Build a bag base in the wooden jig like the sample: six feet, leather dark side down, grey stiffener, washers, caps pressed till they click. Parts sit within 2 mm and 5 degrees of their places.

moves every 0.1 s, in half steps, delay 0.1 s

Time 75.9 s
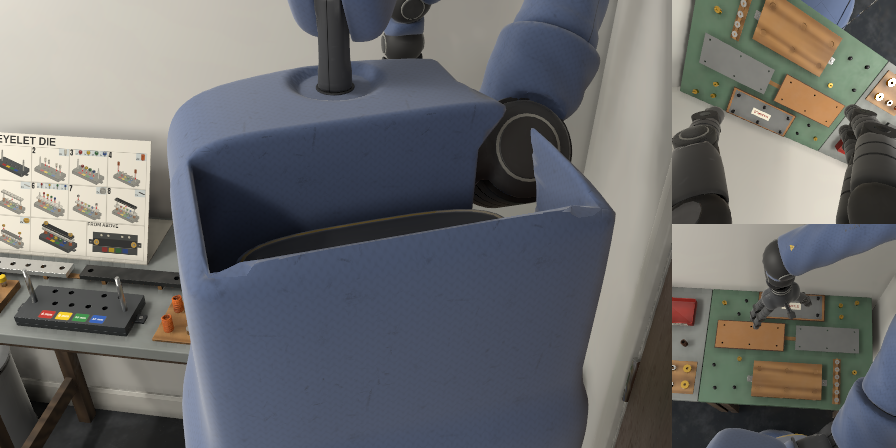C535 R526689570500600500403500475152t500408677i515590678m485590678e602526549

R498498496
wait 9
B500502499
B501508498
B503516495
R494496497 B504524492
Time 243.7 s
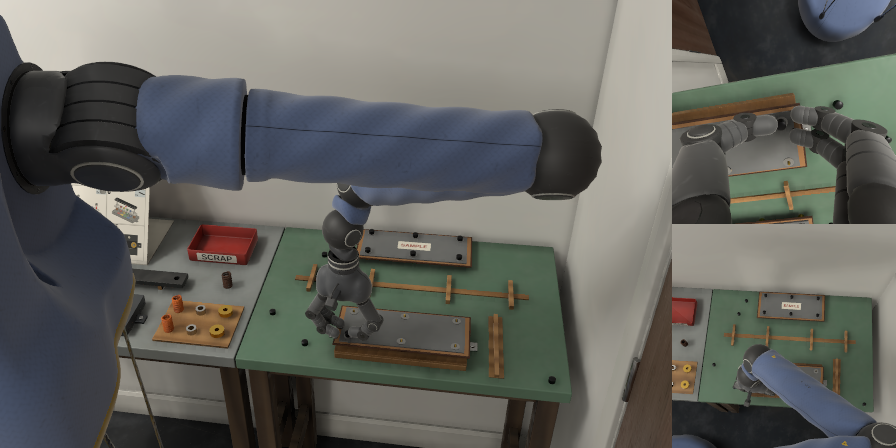C535 R495760522500600500408500538014t500481659i515517660m485518661e565619458

R419494510500512500500
R413498513500512500500
R421498510500512500500
R442498506
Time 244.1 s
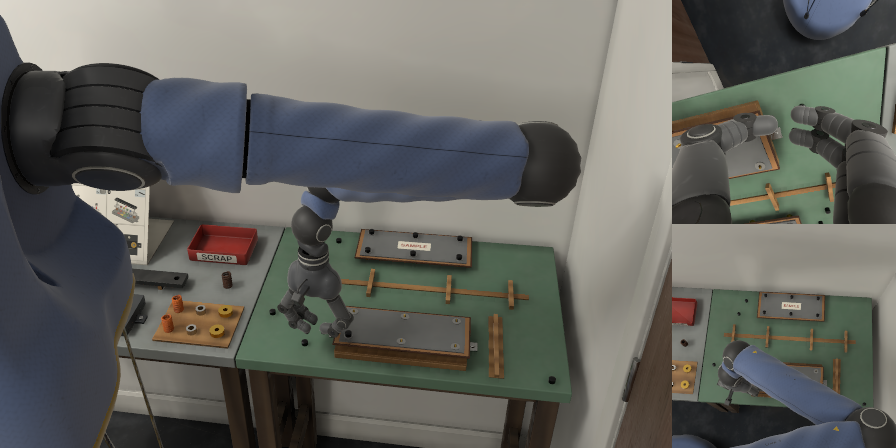C535 R480759525500600500411500546014t500481659i515517660m485517661e562628467

R464498502500504500500
R484498500
hold
R498496498
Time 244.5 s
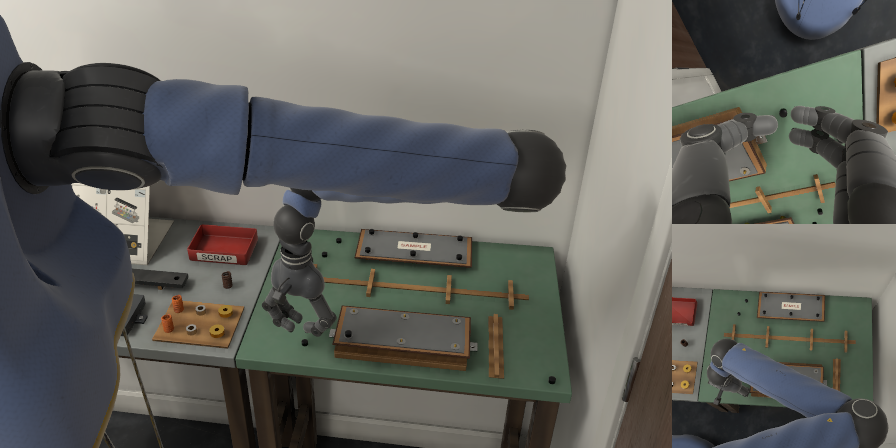C535 R473759526500600500413500548014t500481659i515517660m485517661e560634473

hold
hold
R498498498
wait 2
R498512498500502498500
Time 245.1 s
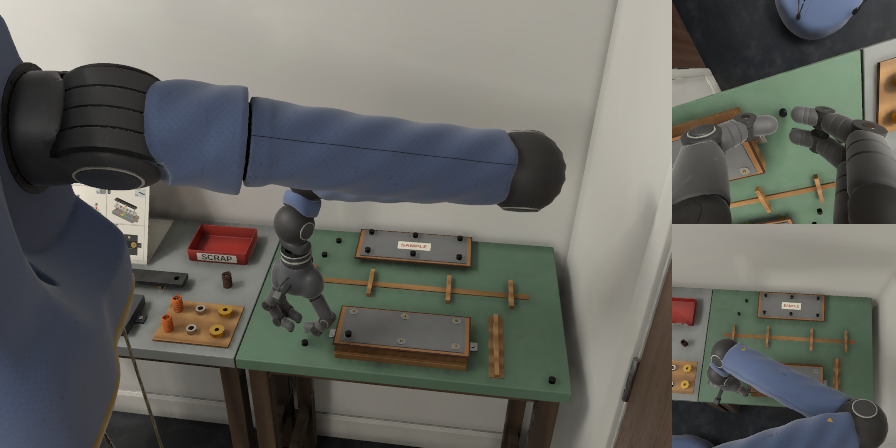C535 R473759526500600500412500548014t500481659i515517660m485517661e560634473

R500528498
R498544498
R498552500
R498544498
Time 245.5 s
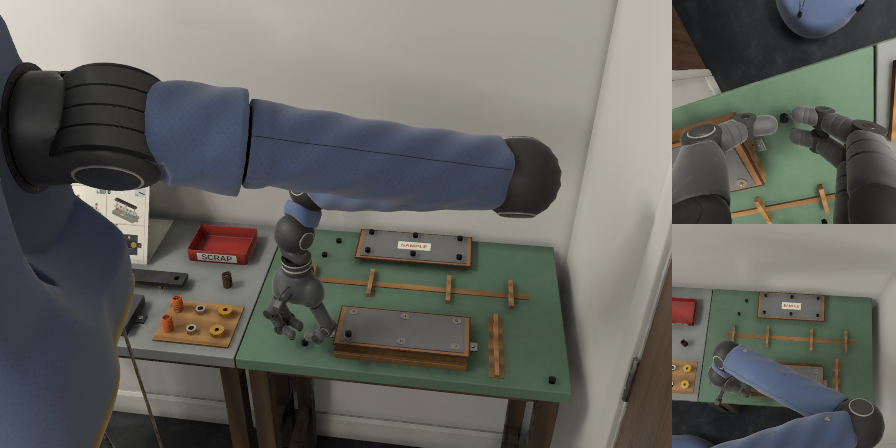C535 R473766526500600500413501549014t500481659i515517660m485517661e559637474

R500528498
R498512498
hold
hold
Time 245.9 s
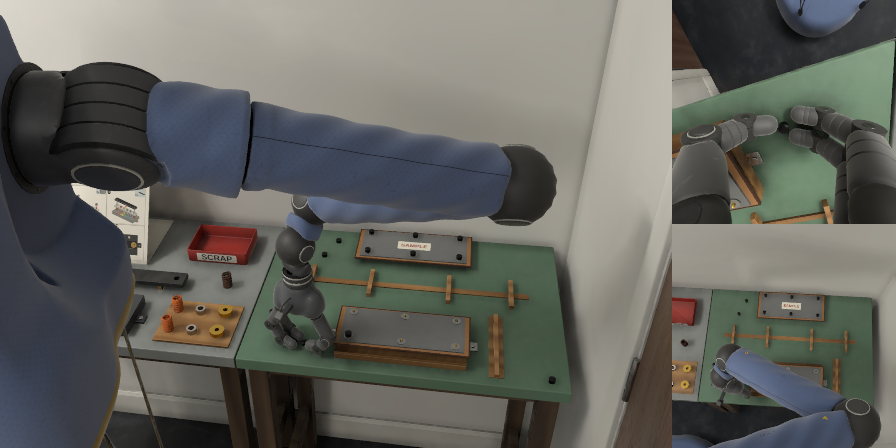C535 R474772526500600500413500549014t500481659i515517660m485517661e558641474

R498496498t500505500i500496500m500495500
Ri500495500
Rt500505500i500495500m500494500
Rt500499499i500495500m500499499
Ri500495500
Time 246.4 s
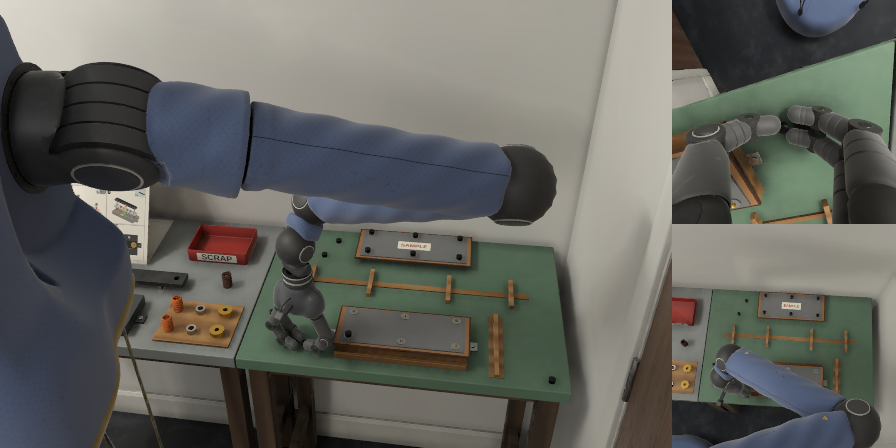C535 R474772526500600500413500549005t500485659i515512660m485514661e558641474

Ri500495500
Rt500502499i500500499m500498499
Rt500504499i500500499m500496499
hold
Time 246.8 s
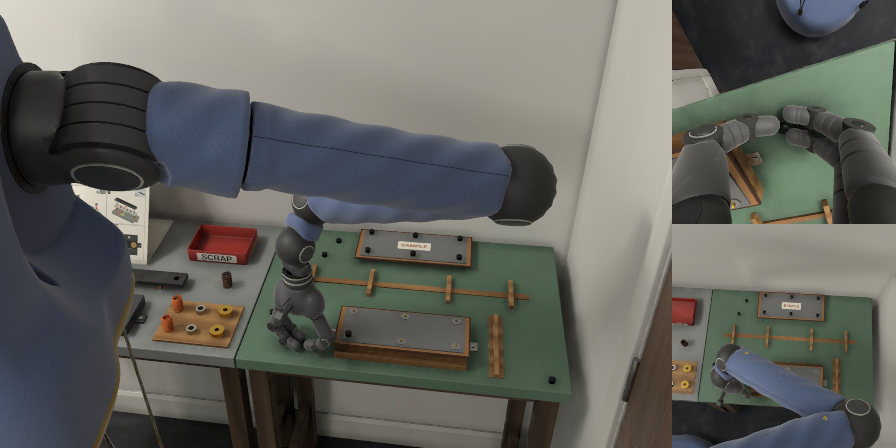C535 R474772526500600500413500549005t500483658i515508660m485514660e558641474

hold
Rt500503499m500496499
Rm500496498
hold
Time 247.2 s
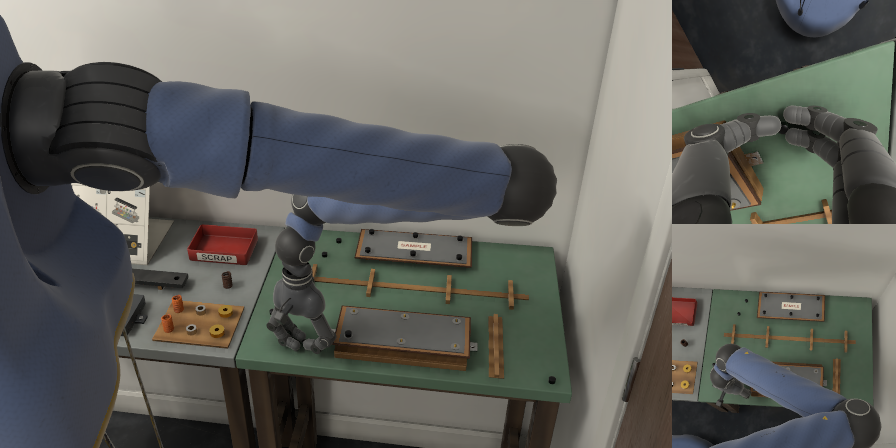C535 R474772526500600500413500549004t500485659i515509659m485513661e558641474

R498494498
R498478498
R500458498
R512440497500498500500
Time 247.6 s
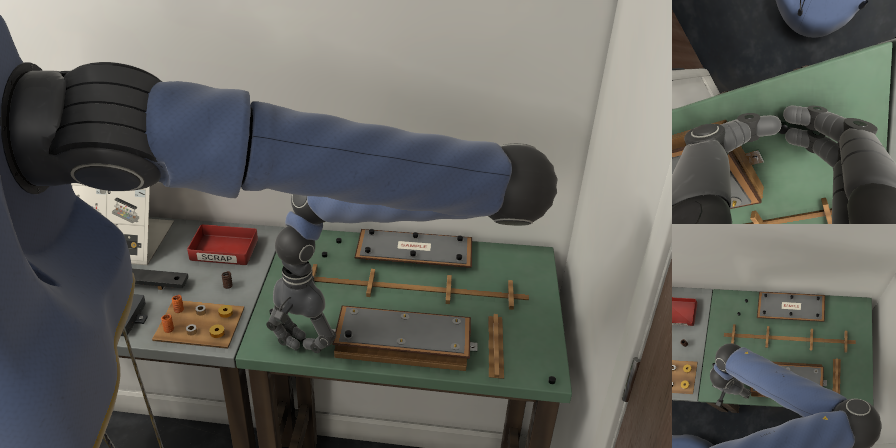C535 R474771526500600500413500549003t500485659i515509659m485513661e558640474

R528434495500494500500
R555446492500486500500
R583464489500482500500
R603480487500480500500
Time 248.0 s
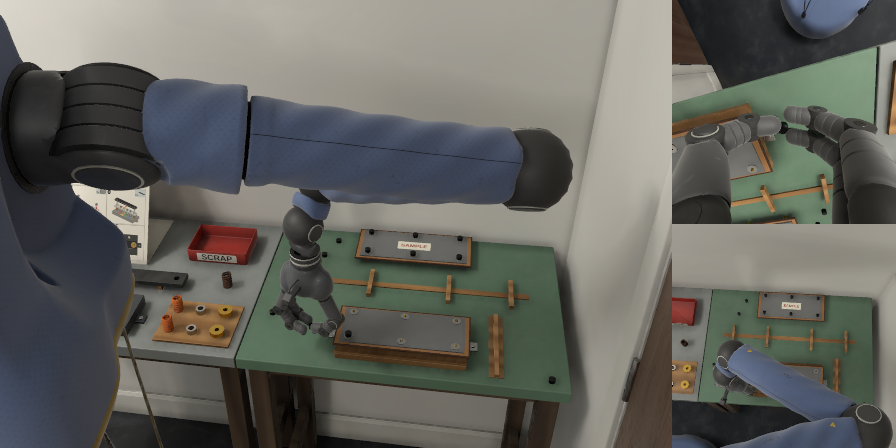C535 R480759525500600500411500545003t500485659i515509659m485513661e562630468

R611492486500478500500
R613496486500476500500
R611496486500476500500
R597496488502480500500
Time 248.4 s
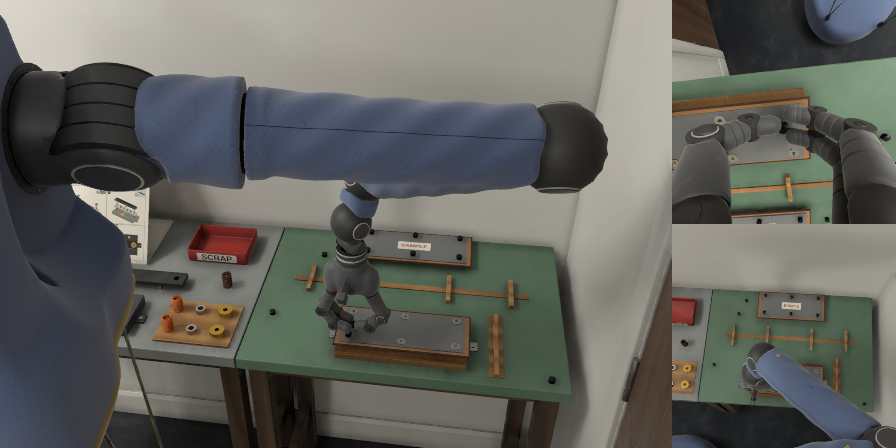C535 R503757522500600500405500530003t500485659i515509659m485513661e566613454

R579498490502484500500
R555498492500488498500
R534496494500492498500
R512496497
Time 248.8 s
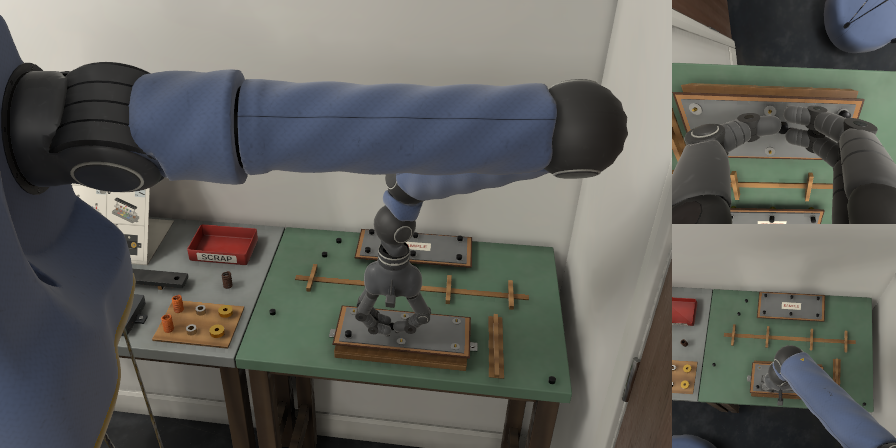C535 R521757520500600500402500517003t500485659i515509659m485513661e566604447

hold
R498498498
hold
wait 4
R501496492
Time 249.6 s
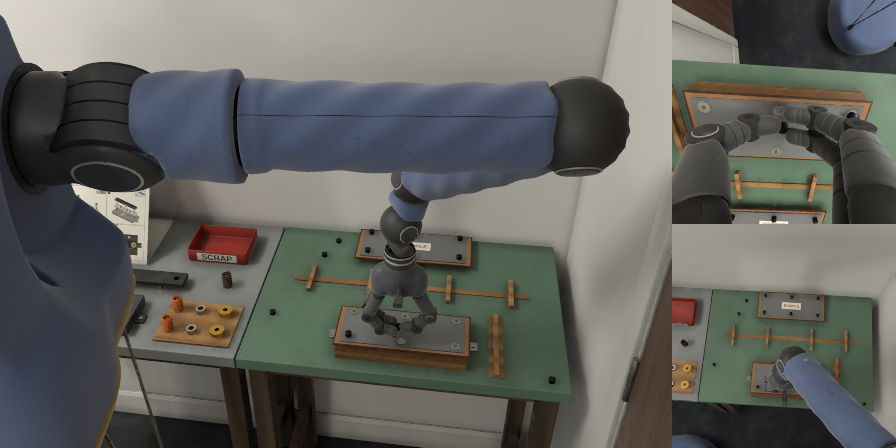C535 R523757520500600500401500516003t500485659i515509659m485513661e566603446

R503500488
R504512483
R505522485
R503520490
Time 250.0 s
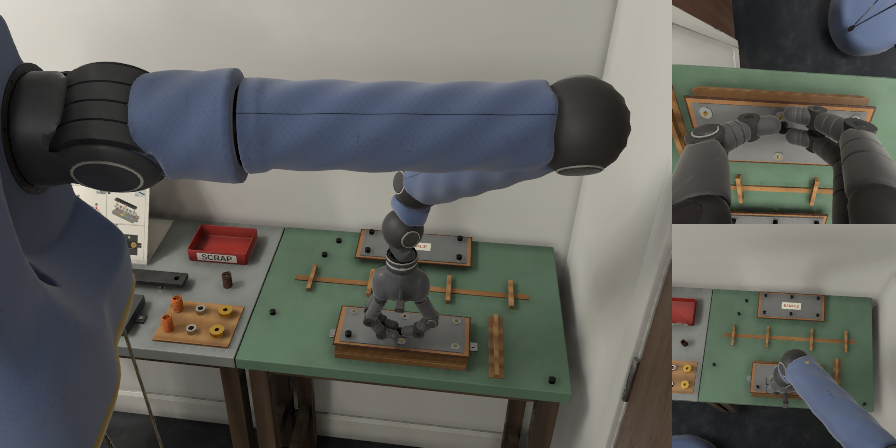C535 R524759518500600500401500516003t500485659i515509659m485513661e566602446

R500514496
R498508498
R496506498
hold
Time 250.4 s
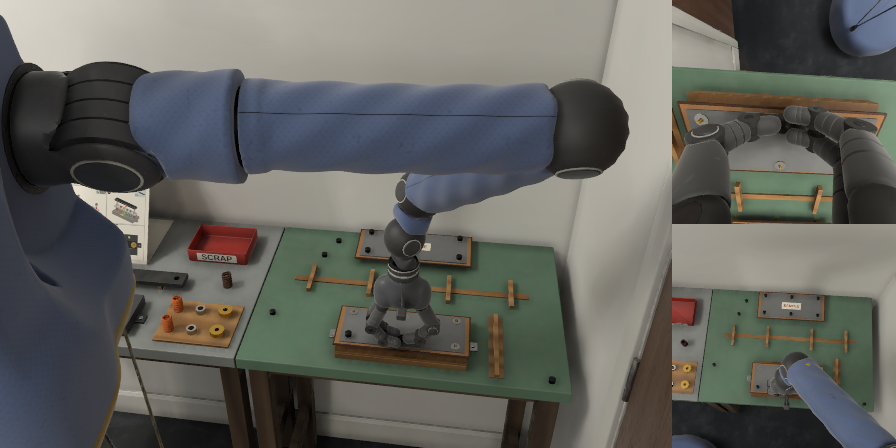C535 R524762517500600500401500516003t500485659i515509659m485513661e566604447

hold
hold
Rm500497499
Rt500501500m500499500
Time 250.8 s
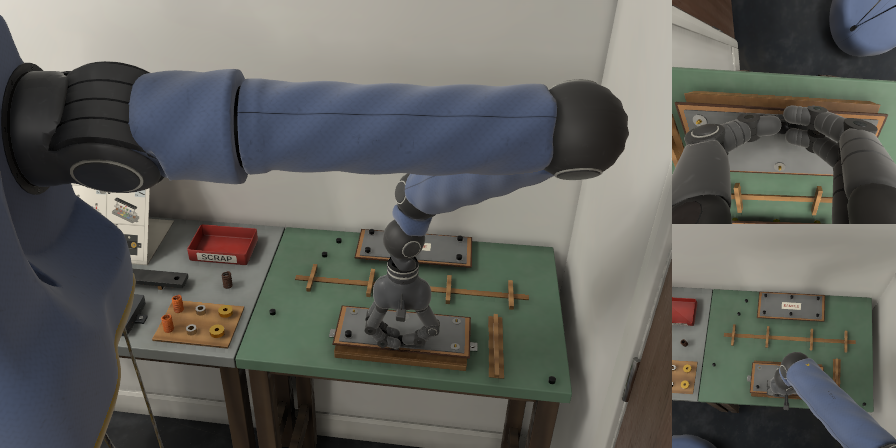C535 R524763517500600500401500516003t500485659i515509659m485513661e566604447

Rt500499500i500501500m500501500
Rt500497500i500503500m500502500
Rt500496500i500504500m500504500
Rt500496500i500504500m500504500
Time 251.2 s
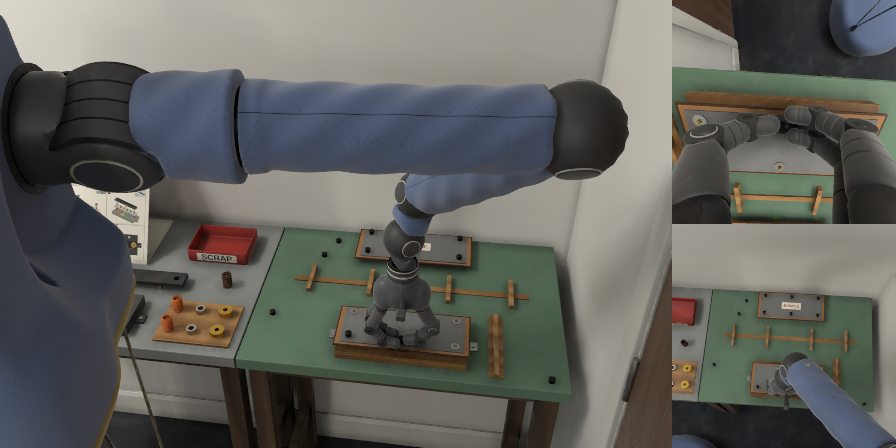C535 R524763517500600500401500516007t500483659i515510659m485514661e566604447

Rt500498500i500506501
hold
R498496498m500500499
R498488498t500501500
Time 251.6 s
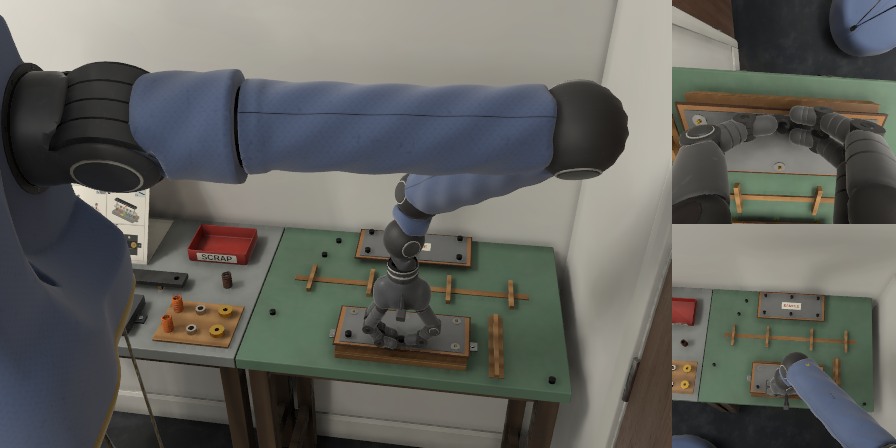C535 R524763517500600500401500516014t500480659i515516660m485518661e566604447

R496480498i500501500
R488478503500498500500
R475484509500494500500
R452490521500490500500
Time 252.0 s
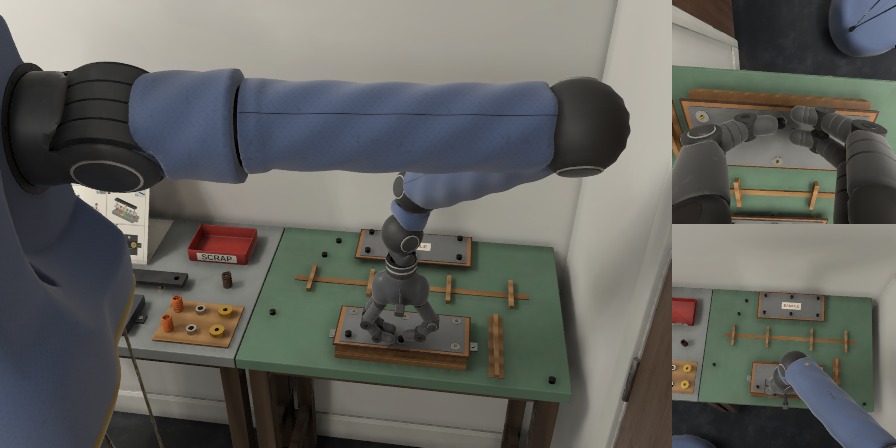C535 R523759518500600500401500515014t500481659i515517660m485517660e566603446

R429496532500486500500
R414498539500482500500
R408498542500480500500
R406496544500480500500e490564559
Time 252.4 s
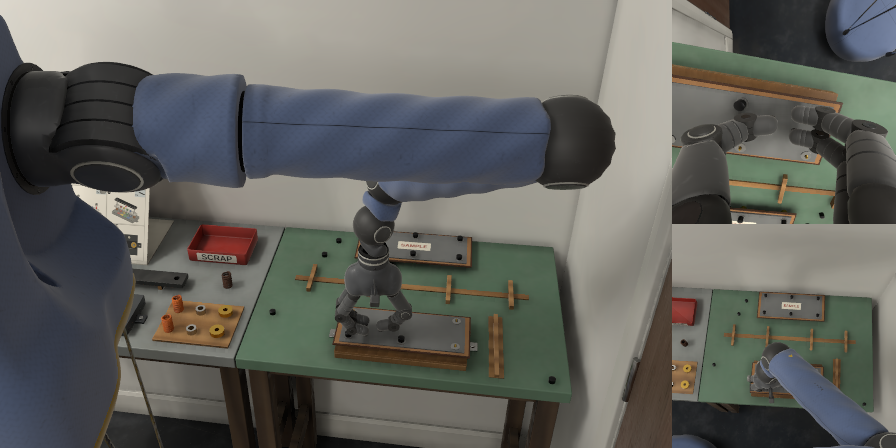C535 R506759526500600500400500502014t500481659i515517660m485517660e565615455

R406496542500480500500e485562568
R406496544500480500500
R406498542500480500500
R406498542500478500500
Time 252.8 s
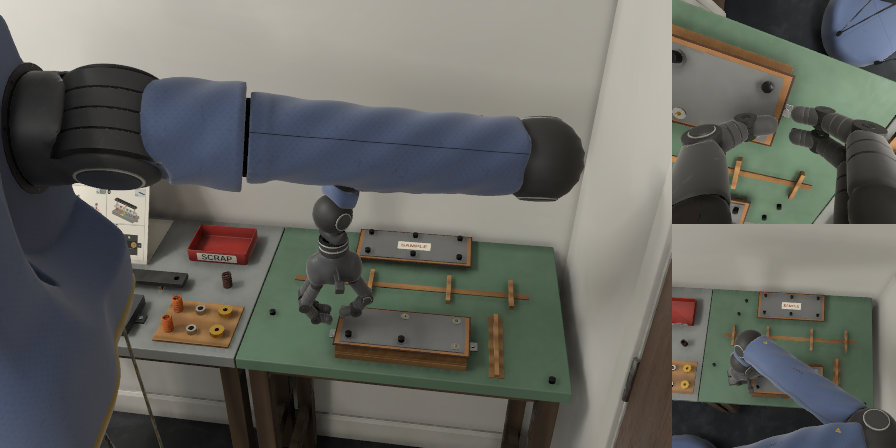C535 R489759534500600500401500489014t500481659i515517660m485517660e563626467

R406498544500478498500
R406498542500480500500
R408496542500482500500e460554581
R419498535500484500500e464526582
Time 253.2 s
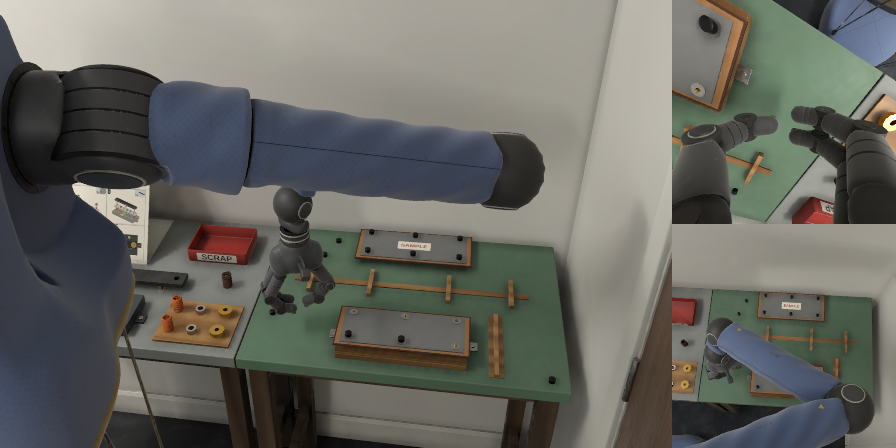C535 R469759544499600500403499474014t500481659i515517660m485517660e556640484

R433498529500486500500e470504578
R454496521500490500500e480494556
R471496511500494500500e487494533
R486496503
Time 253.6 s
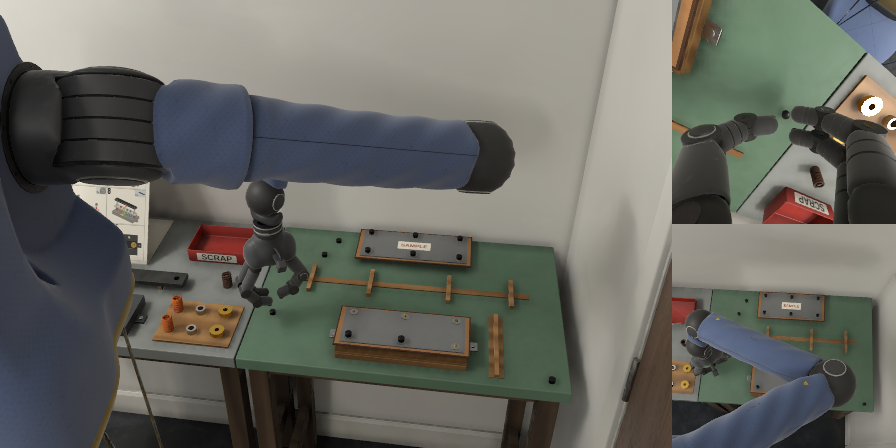C535 R457759550500600500406500465014t500481659i515517660m485517660e549644500

R494498499500498500500
hold
hold
hold
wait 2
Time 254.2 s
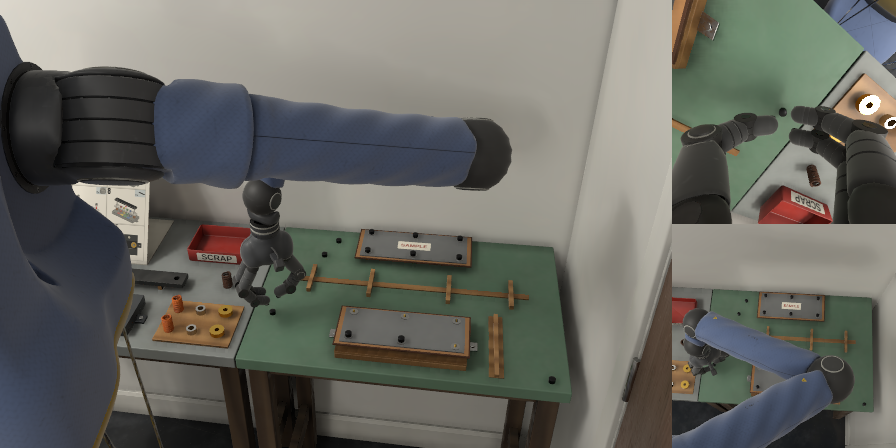C535 R456759550499600500407500464014t500481659i515517660m485517660e548644502

R500510498
R502526498
R500544498
R498552498
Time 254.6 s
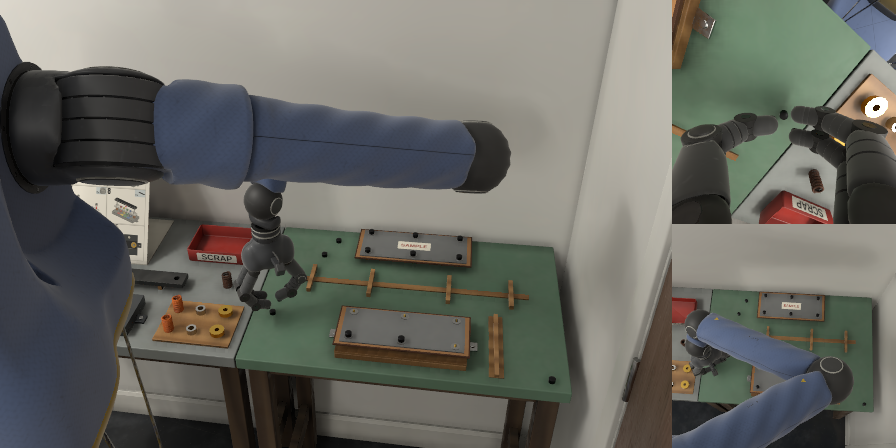C535 R456763550500600500407500464014t500481659i515517660m485517660e547645502

R498544498
R498528498
R498512496
hold
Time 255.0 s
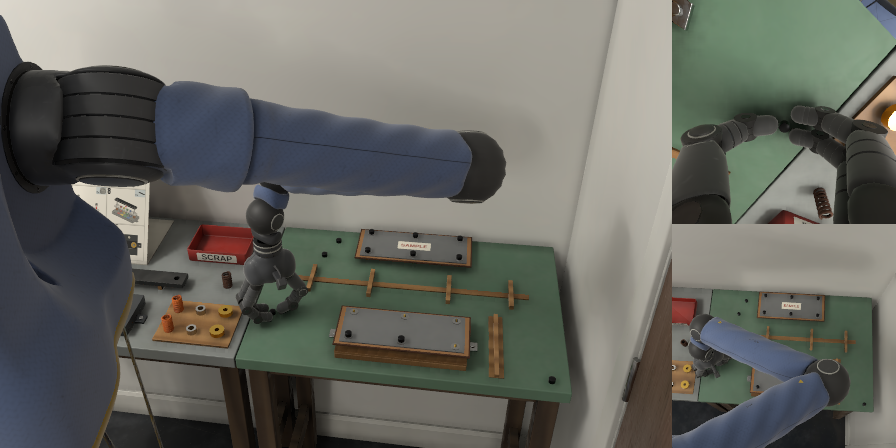C535 R457772550500600500407500464014t500481659i515517660m485517660e546649502

hold
Rt500504500i500496500m500496500
Rt500505500i500495500m500495500
Rt500505500i500495500m500495500
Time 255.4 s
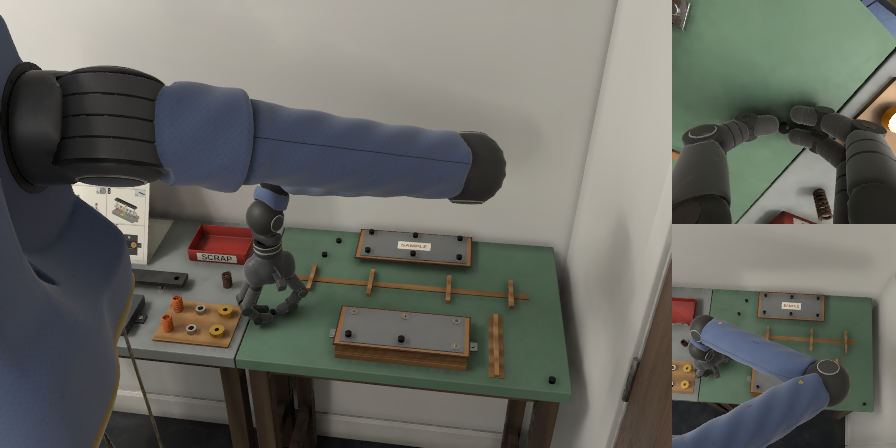C535 R456772550500600500407500464010t500483659i515516660m485516660e546650501

Rt500504500i500495500m500495500
Rt500499500i500495500m500500499
Ri500495500m500500499
Rt500502498i500500499m500498499
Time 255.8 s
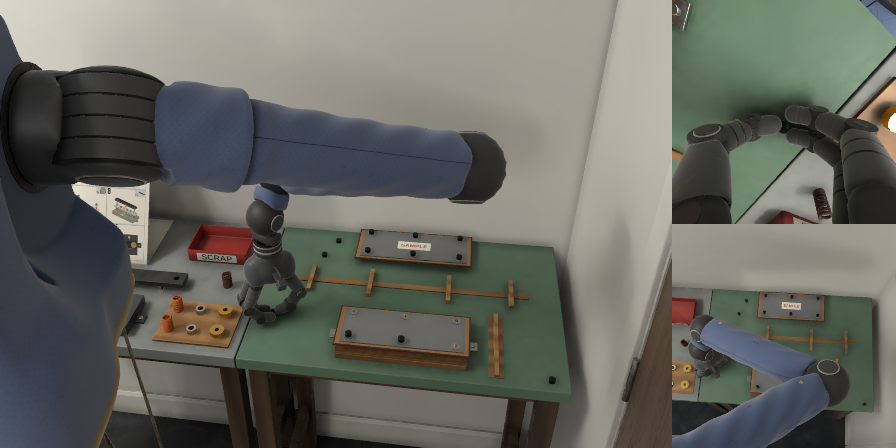C535 R456772550499600500407500464004t500485659i515510660m485514660e546649501

Rt500504497i500500498m500497499
Rt500504498m500496499
hold
hold
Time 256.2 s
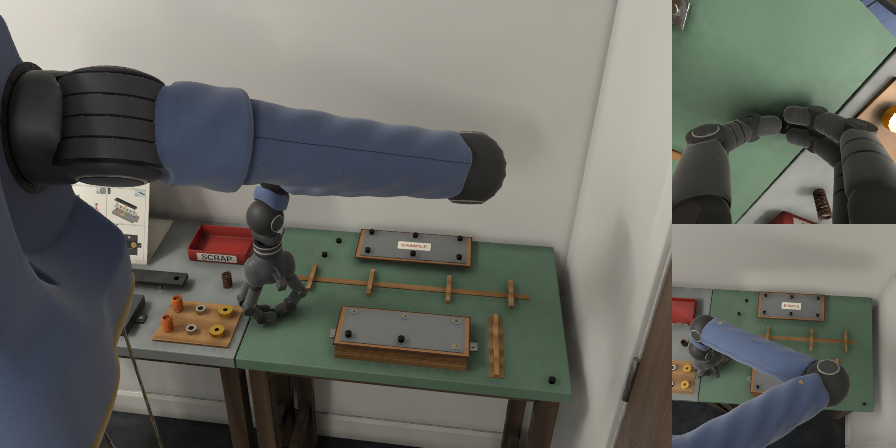C535 R456772550499600500407500464003t500486659i515509658m485514660e546649501

R498478498
R500456498
R510438497500502498500
R523434492500504498500
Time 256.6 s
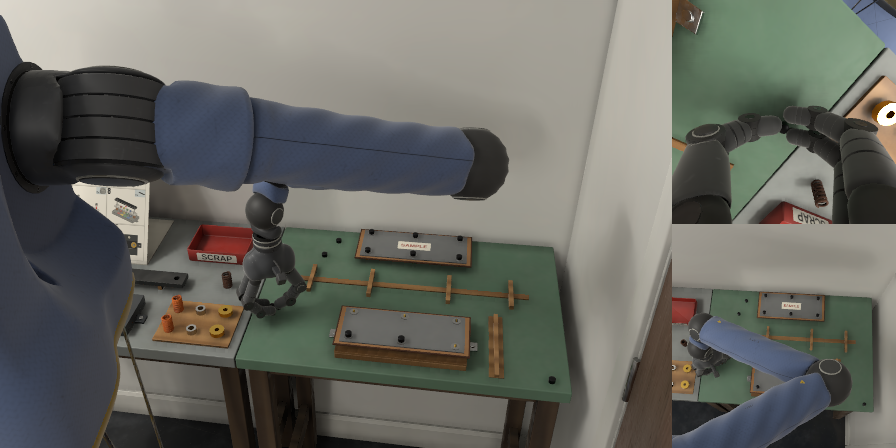C535 R457766550499600500407500464003t500486659i515509658m485514661e547648501

R549446489500506500500
R573464484500508500500e542442437
R590482481500508500500e544438425
R594492478500508500500
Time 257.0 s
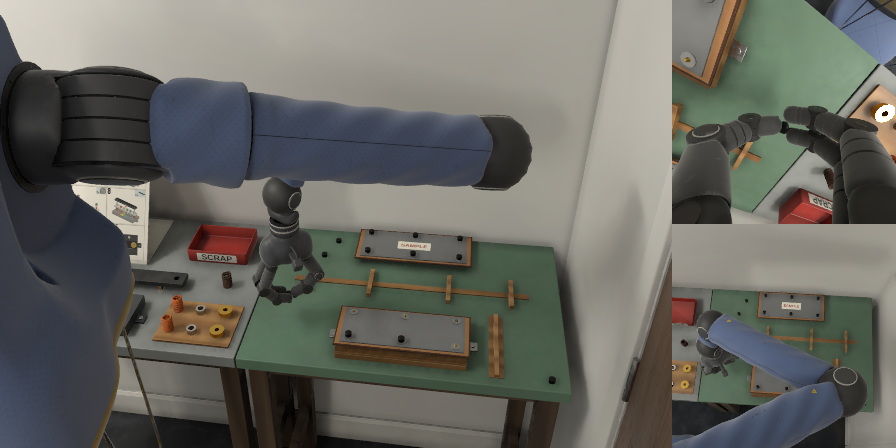C535 R471756547500600501405500469003t500486659i515509658m485514661e555635490

R596498478500510500500
R594498480500510500500
R585496481500508500500
R569496485500508500500
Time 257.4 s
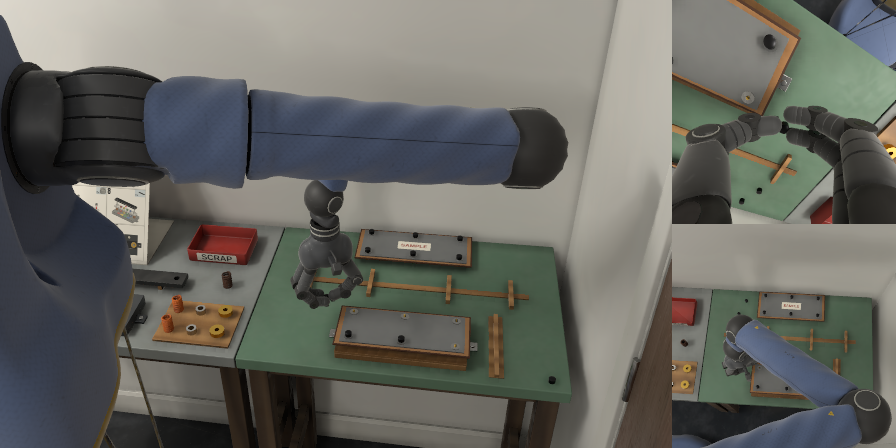C535 R489757544500600500403500475003t500486659i515509658m485514661e560627477

R547496491t500503499m500495497
R527498493
R510498497
R502496498502502498500
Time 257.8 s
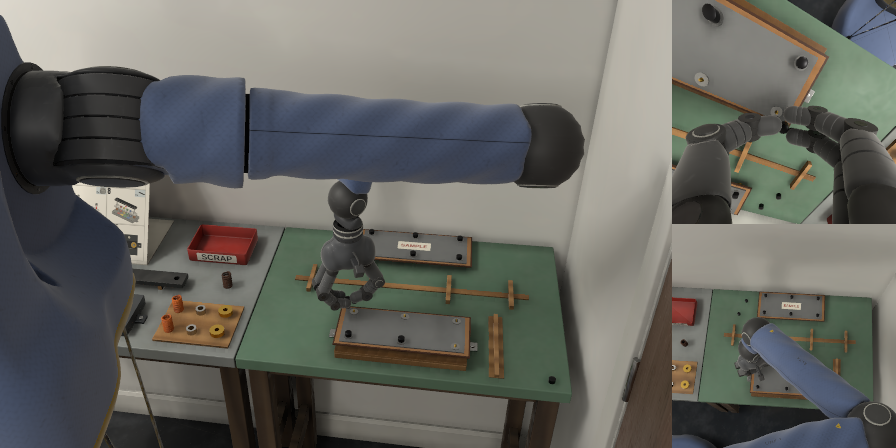C535 R499757542499600500403499478003t500486659i515509658m485514660e563622469

hold
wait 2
R498498498
hold
hold
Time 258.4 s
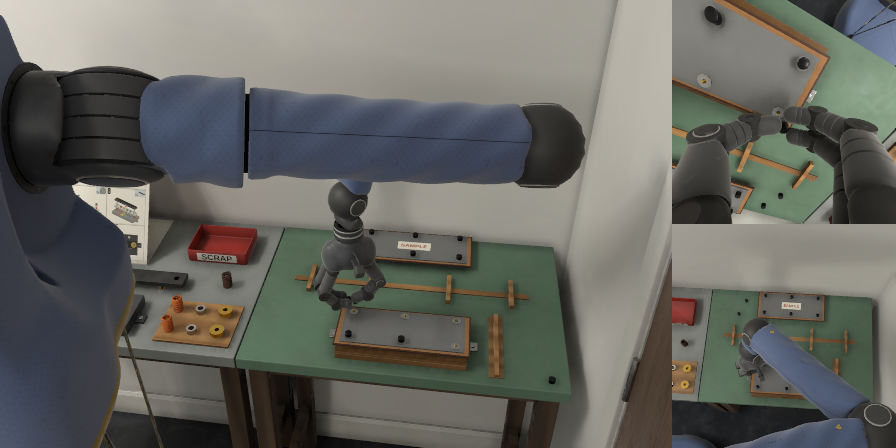C535 R499757542500600501402500479003t500486659i515509658m485514660e563622469

hold
R507512493
R515524488
R511524489
R501514494
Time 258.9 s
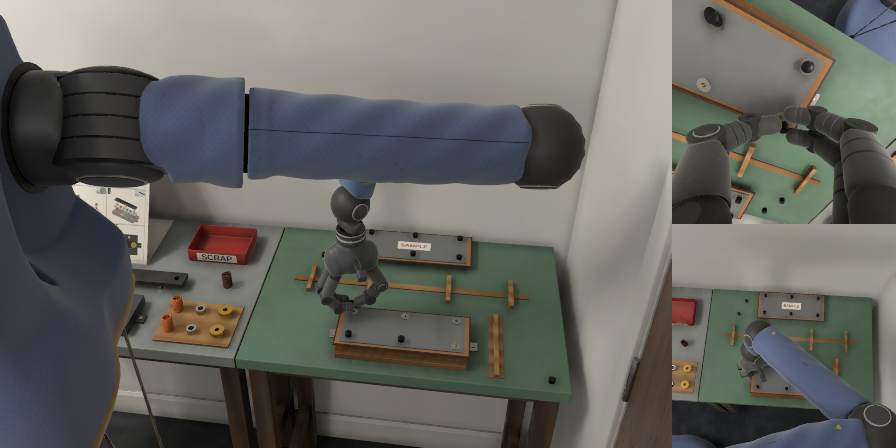C535 R501759541500600501402500479003t500486659i515509658m485514660e563622468

R498508498
R498504500500500500500
R498502498
hold
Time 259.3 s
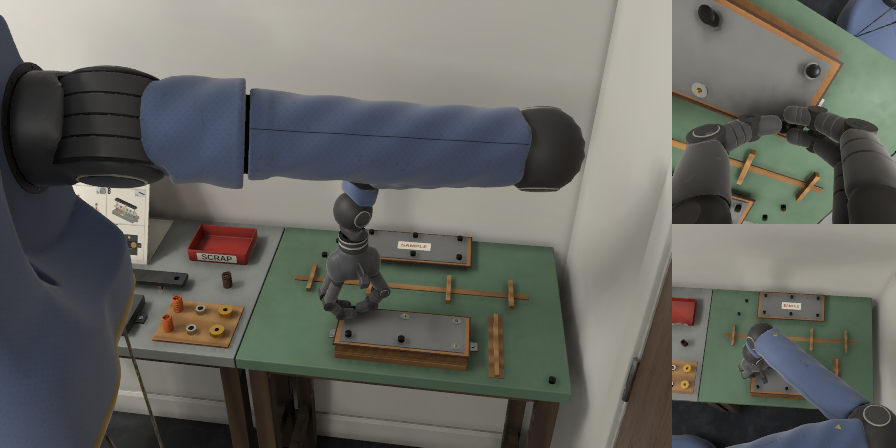C535 R501762540500600501402500479003t500486659i515509658m485514660e563623468

hold
hold
Rt500501499m500497499
Rt500500501m500499500
Rt500498500i500502500m500502500
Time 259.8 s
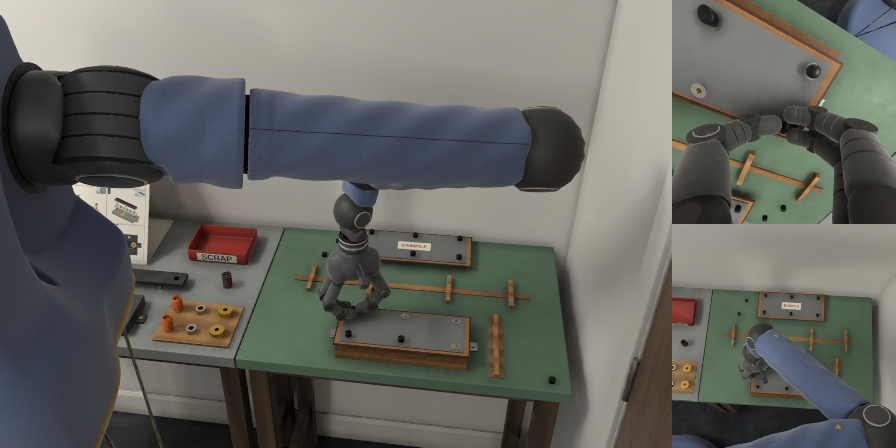C535 R501762540500600501402500479003t500486659i515509658m485514660e563623468

Rt500497500i500503500m500503500
Rt500495500i500505500m500505500
Ri500505500
Rt500498500i500505501m500501500
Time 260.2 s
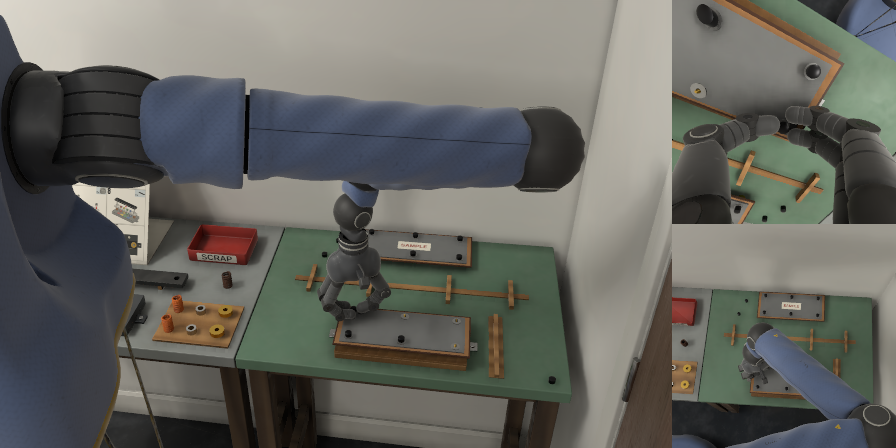C535 R501763540500600501402500479009t500482659i515511658m485516660e563623468

Rt500500499
R498492498i500503501
R498484498
R496478504i500501501
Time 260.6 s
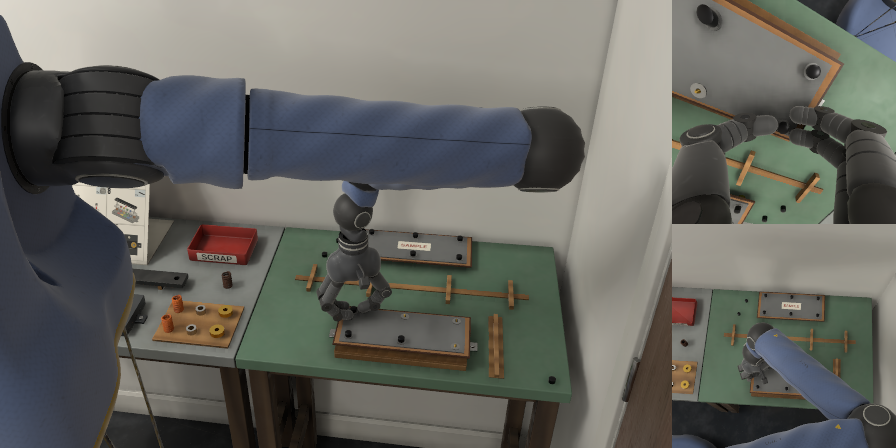C535 R501762540500600501402500479014t500481659i515516659m485518660e563623468

R493480515
R488486535500504500500
R480494560498506500500
R474498579498508500500
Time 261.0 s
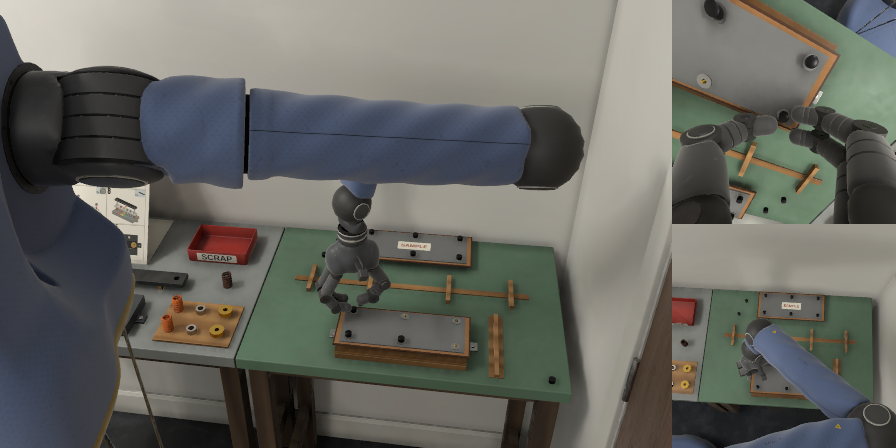C535 R500759544500600501402500480014t500481658i515517660m485518660e563623470

R471498591500508500500e476534575
R470496594500508500500
R470494594500510500500
R469496592500510498500
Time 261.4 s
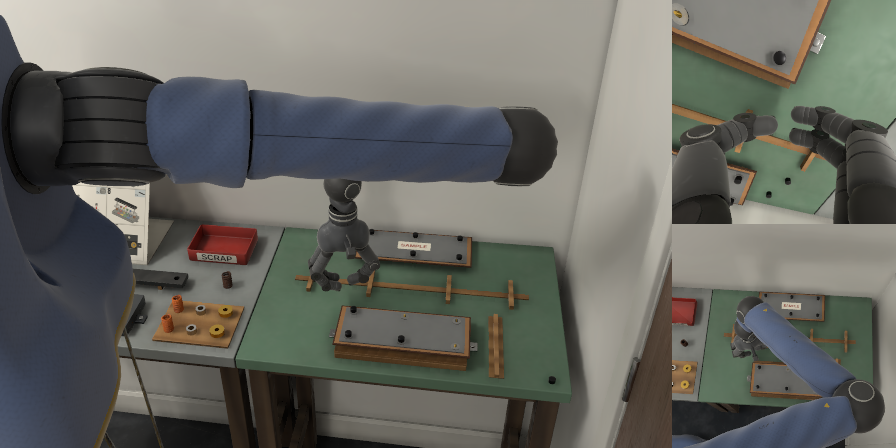C535 R495759563499600500401499485014t500481658i515517660m485518660e558631485

R470496594500510498500
R470496596502508500500
R470496594502508500500
R473496585500508498500e459520571
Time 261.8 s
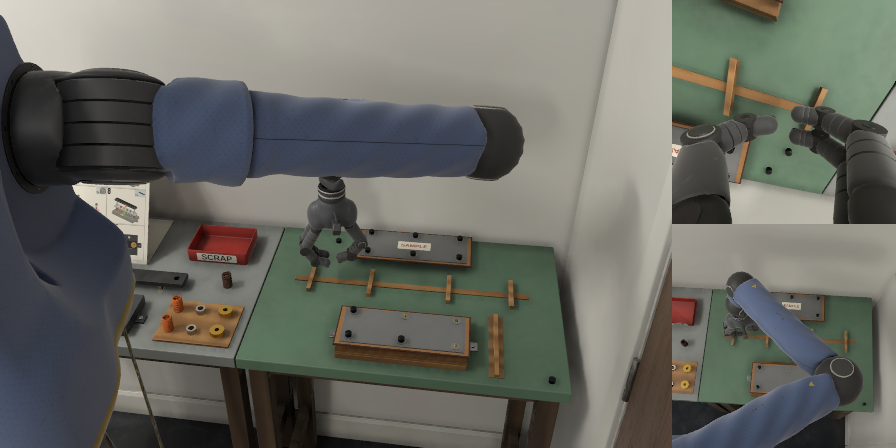C535 R489759583499600499400499492014t500481658i515517660m485518660e550638501

R476496575500508498500e462512564
R482496556502506500500e473504547
R486496536502504500500e483498530
R494496517e490496519
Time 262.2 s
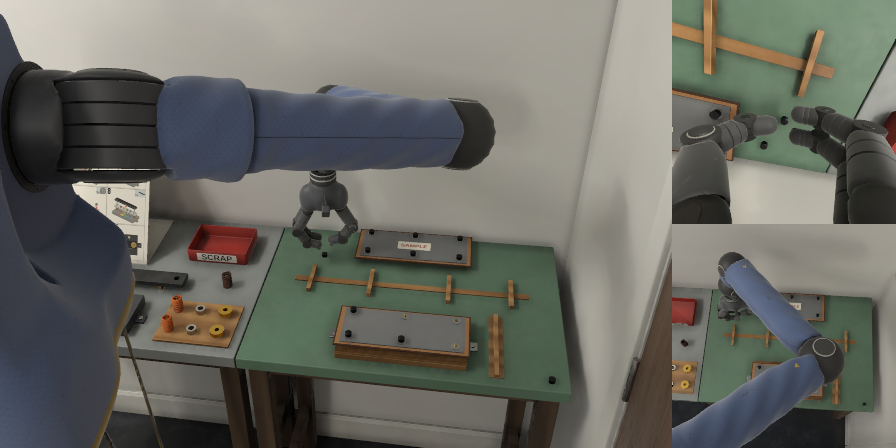C535 R484759599499600499400499498014t500481658i515517660m485518660e543640515

hold
hold
R498496496
hold
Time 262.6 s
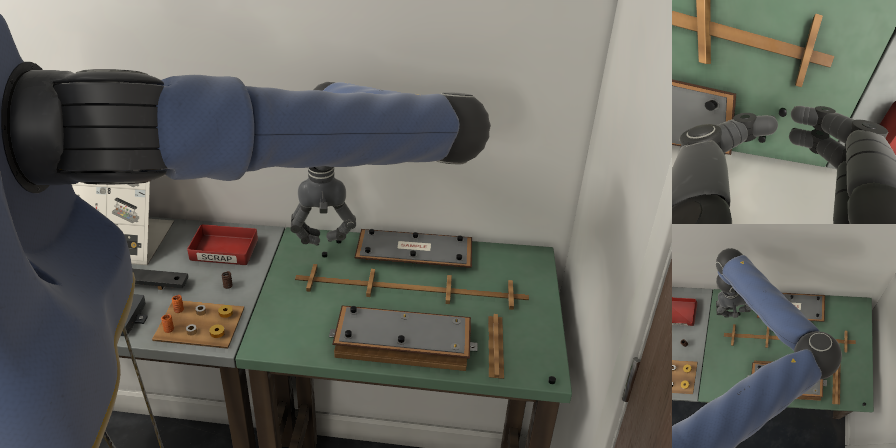C535 R484759602499600499400499499014t500481658i515517660m485518660e541640517

hold
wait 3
R500512498
R500528498502500498500
R500544498
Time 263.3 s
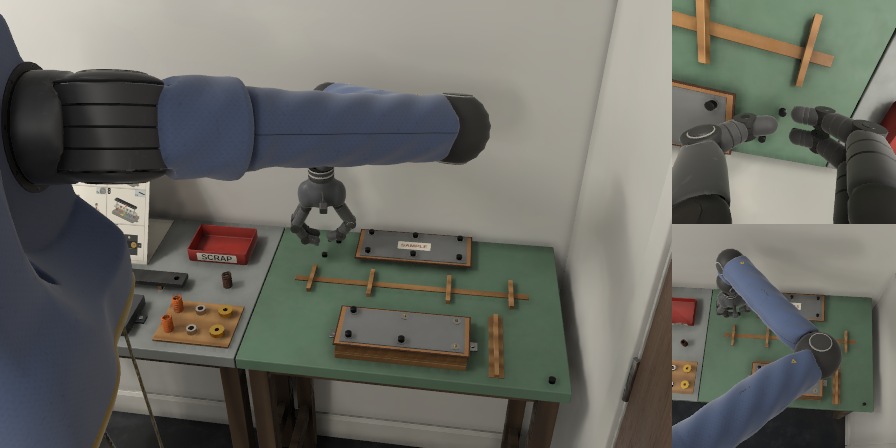C535 R484761602499600500400499499014t500481658i515517660m485518660e541641517

R498550498
R500542498
R498528498
R498510498
